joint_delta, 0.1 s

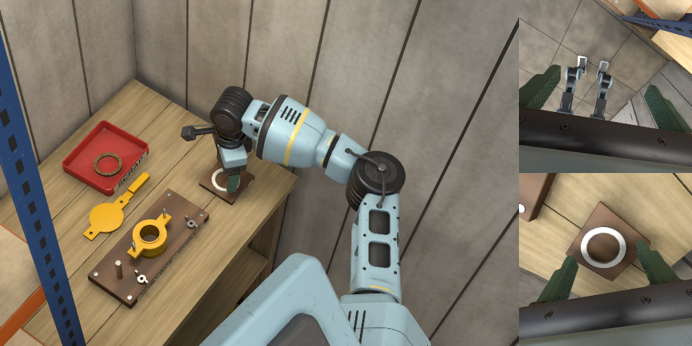R joints -2 90 34 78 90 -91 -40, 398 -677 886, 0 0 -100, 47 -88 0, 77. L joints 146 6 -86 88 -65 97 -96, 430 -40 1075, 0 0 -100, 0 -100 0, 110. Torso joints 357. Base. Camera 238 244 2231, 5 -57 -82, -97 -21 8

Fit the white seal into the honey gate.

R493497491507501516506500 B500500500
